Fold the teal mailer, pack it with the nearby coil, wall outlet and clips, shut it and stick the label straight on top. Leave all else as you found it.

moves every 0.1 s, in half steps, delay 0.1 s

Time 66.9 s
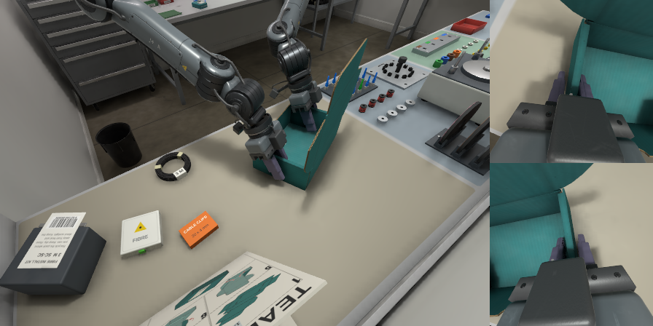C548 R520618345541587474446500416026e427525394 L550621393536590476446499416026e552525475

hold
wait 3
R497498498
R495498497
hold
hold
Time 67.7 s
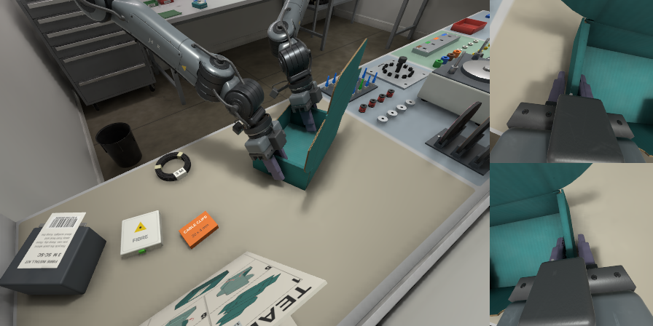C548 R520618344541587474446500416026e427525394 L550621393536590476446499416026e552525475

hold
R496452499 L507498500
R496406499501500503519 L507466500
R492392502502500504500 L504440498e518496502
R487400506506500506500 L506430499e524494504
R454424515507500512500 L504430501e521496502
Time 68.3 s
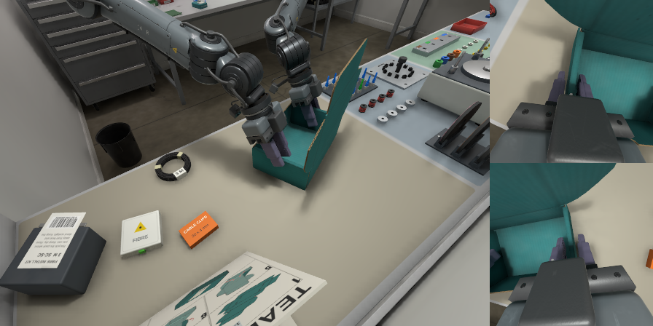C548 R519598344539588475446500416026e419523397 L551612393539588475446500416026e556525477

R418452525507500514500 L500430500499500497540e517498499
R398480530509500516500 L499430504498506496540e522496503
R394498533511500517500 L506430509494512494540e516492520
R393504534511500517500 L517436521493514493540e504486548
R390504535510500514500 L523446534496516492540e498478568
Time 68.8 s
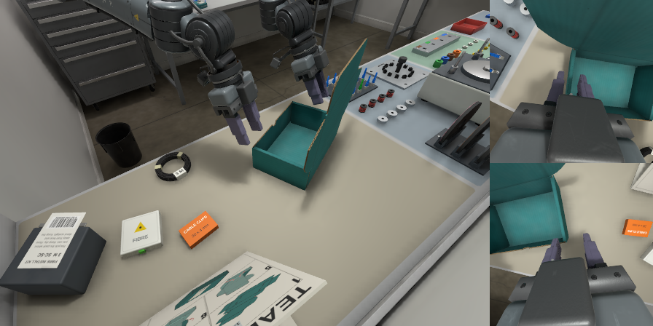C548 R495589352527595483446500416045e403515407 L552592394541586469441499419043e560523482

R390506535510500514500 L531456544496516492540e504470580
R393506534511500517500 L534464549493514493529e526462580
R394504533511500517500 L538468552493514493500
R395506531509500516500 L538468552494516494500
R402526528509500516500 L538470547494516494500
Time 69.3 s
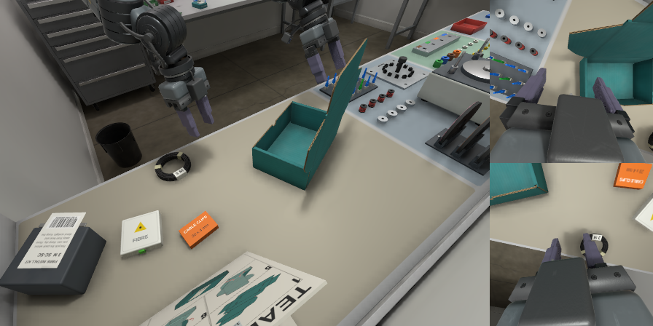C548 R464590361513599492446500416045e394503421 L561581407541582459430499429094e570511502

R417550527509500516500 L543472540494514494500
R448578516510500514500 L553474521494514494500
R479592506508500513500 L557478502494514494500
R498560499 L539486495496508495500
R498518499
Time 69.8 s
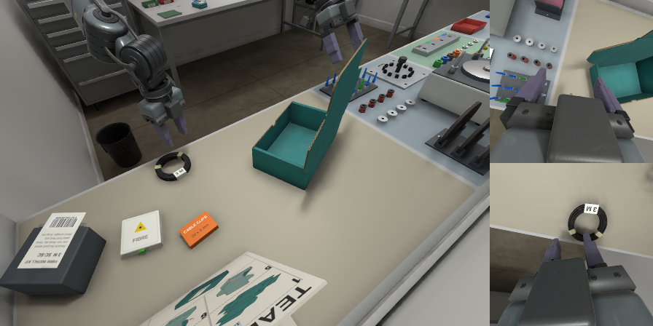C548 R450608366500600500446500416045e393505416 L574574414539577450421500439094e587497509

hold
hold
hold
hold
R502500501
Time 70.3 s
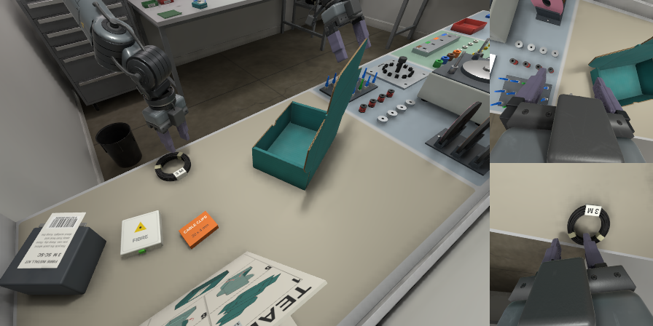C548 R449608366500600500446500416045e393505416 L574574414539577450421500439094e587497509

R504502501
L502500501
hold
L500500500
hold
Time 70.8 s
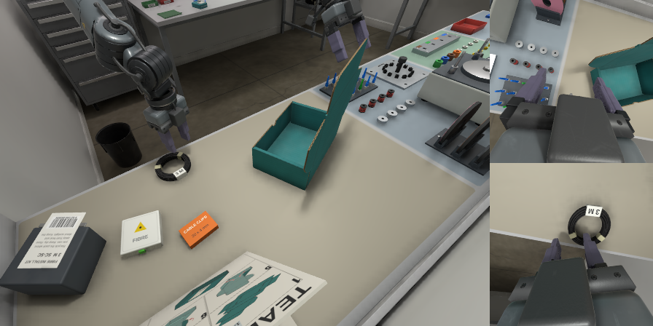C548 R450609366500600500446500416045e393505415 L574574414539577450421500439094e587497509

R500514500
R499540502
R499552502
R500548500
R500538500
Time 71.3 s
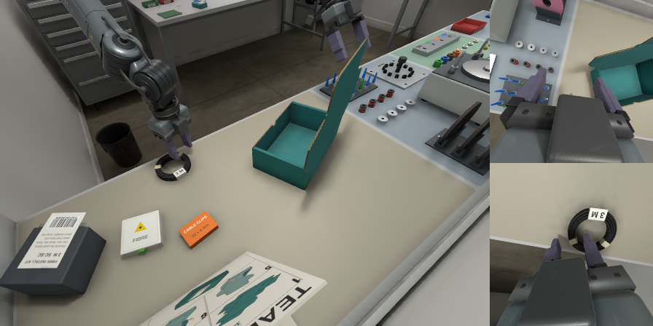C548 R449618366500600500446500416045e395508412 L574574414539577450421500439094e587497509

R500528500
R500518500
R500508500
hold
hold
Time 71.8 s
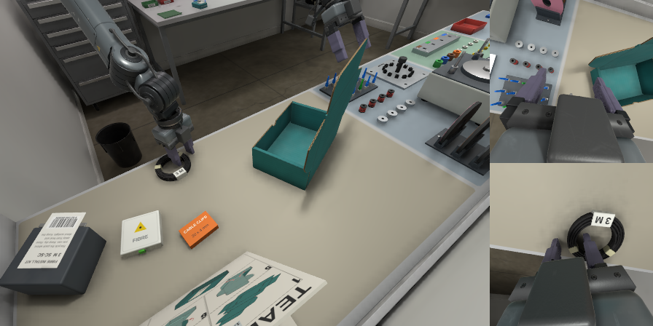C548 R449623366500600500446500416045e396510410 L574574414539577450421500439094e587497509

R500500500500500500497
hold
hold
R500500500500500500497
hold
R500500500500500500497
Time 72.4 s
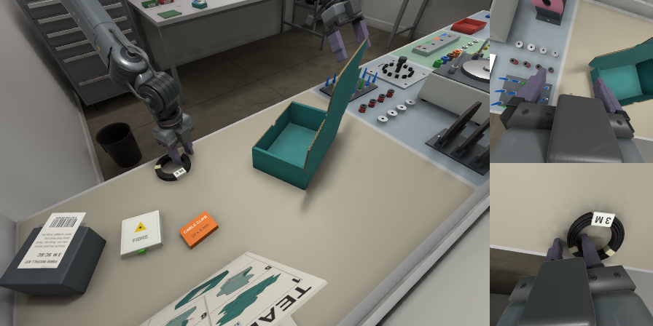C548 R450623366500600500446500416040e396510410 L574574414539577450421500439094e587497509

hold
R500500500500500500497
hold
R500500500500500500497
hold
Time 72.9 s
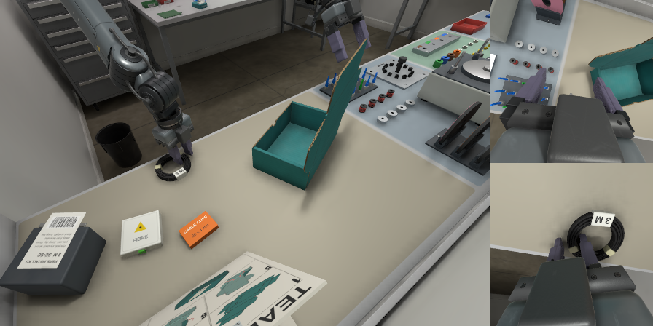C548 R450623366500600500446500416031e396510410 L574574414539577450421500439094e587497509

R500500500500500500497
hold
R500500500500500500497
hold
R500500500500500500497
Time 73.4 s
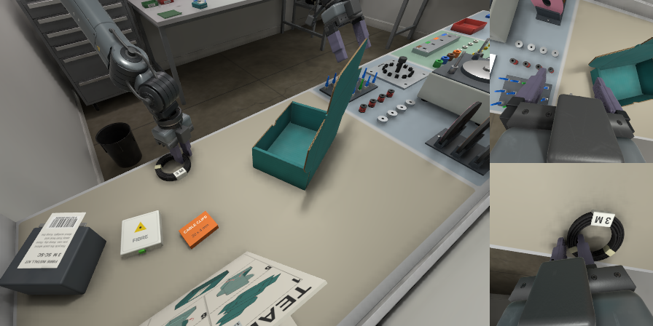C548 R450623366500600500446500416025e396510410 L574574414539577450421500439094e587497509

hold
R500500500500500500497
hold
R500500500500500500497
hold
R500500500500500500497
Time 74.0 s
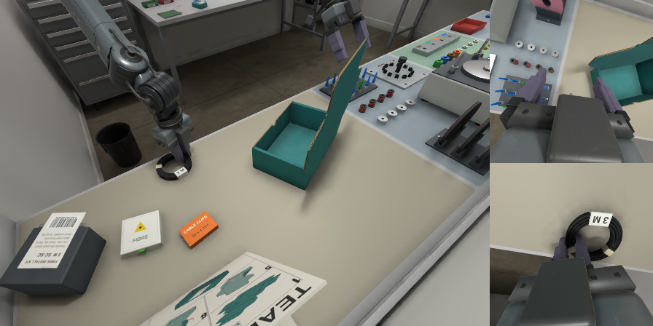C548 R450623366500600500446500416018e396510410 L574574414539577450421500439094e587497509

R500500500500500500497
R500500500500500500497
R500500500500500500497
R500500500500500500497
R500500500500500500497
R500476500500500500497
R500432500500500500497
R500402500500500500497
R502396501500500500497
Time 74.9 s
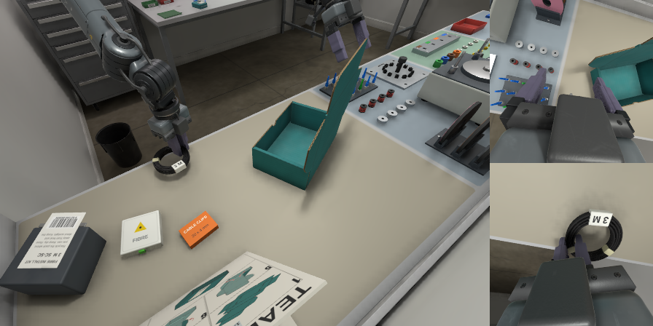C548 R450610366500600500446500416018e393505415 L574574414539577450421500439094e587497509

R519404501500500500497
R547418502502500501497
R574442501502500501497
R594474503500500500497
R604494502500500500497
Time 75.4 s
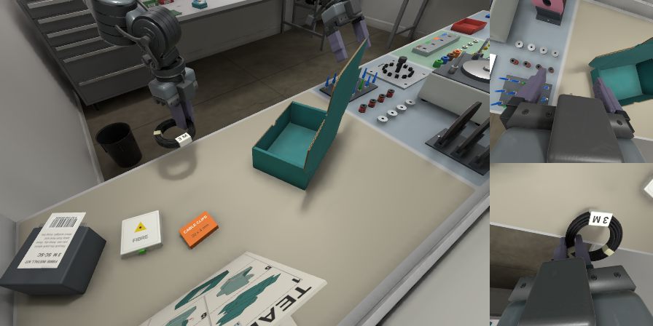C548 R465591367500600500446500416018e400508420 L574574414539577450421501439094e587497509

R604500502
R606502503
R605502505
R603502504
R604502502
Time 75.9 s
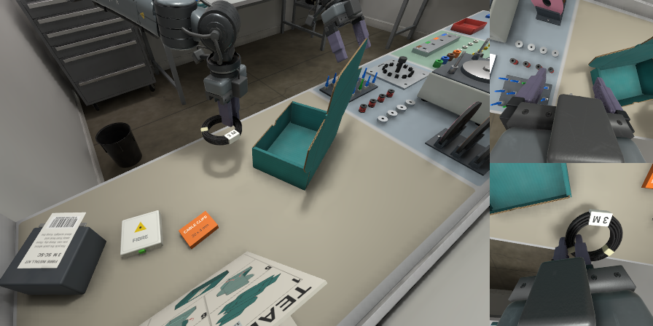C548 R493592368499600500446500416018e413520403 L574574414539577450421500439094e587497509

R606500503
R606500503
R603502504
R603502504
R599514503
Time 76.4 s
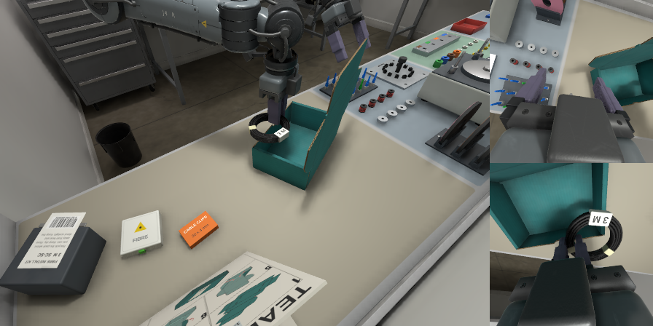C548 R523592369499600500446500416018e437527392 L574574414539577450421500439094e587497509

R587536503
R559538501
R526518501
hold
hold
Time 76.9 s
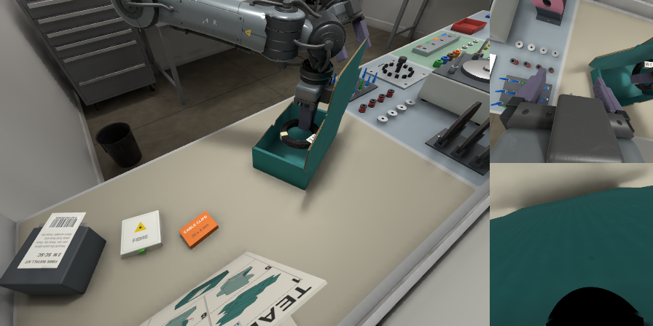C548 R536599369500600500446500416018e450527386 L574574414539577450421500439094e587497509

hold
hold
R500540500
R500578500
R500588500
R500582500
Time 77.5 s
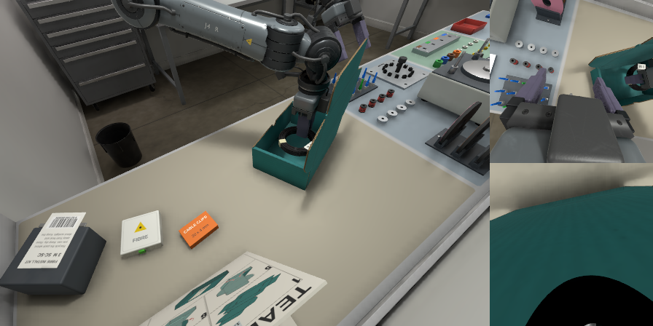C548 R536610369499600501446500416018e453526383 L574574414539577450421500439094e587497509

R500560500498500499500
R498536499498500499514
R498514499
hold
R500500500
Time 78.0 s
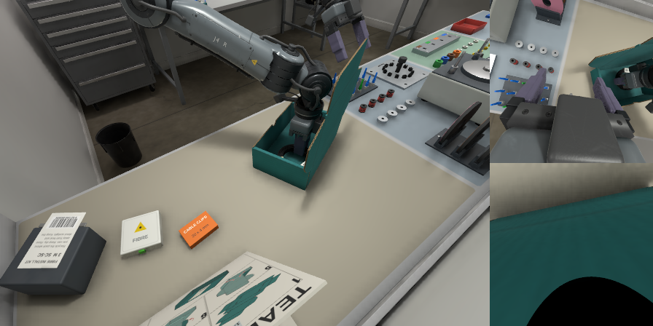C548 R536622369500600500446500416019e456526381 L574574414539577450421500439094e587497509

R500500500
hold
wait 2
R500456500
R500414500
R498400499
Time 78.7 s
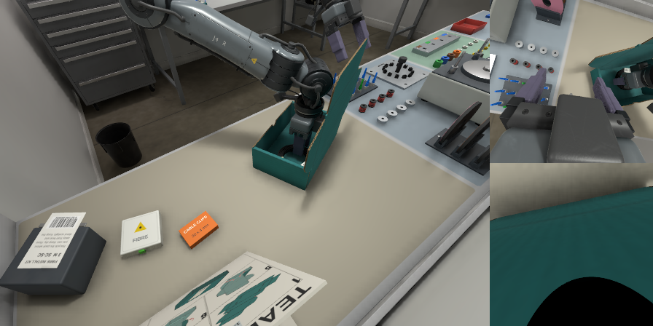C548 R536615369500600500446500416032e452526383 L574574414539577450421500439094e587497509

R497400498502502501540
R482408488502508501540
R461422476499514502540
R435452461499514502540
R421482450500514500540
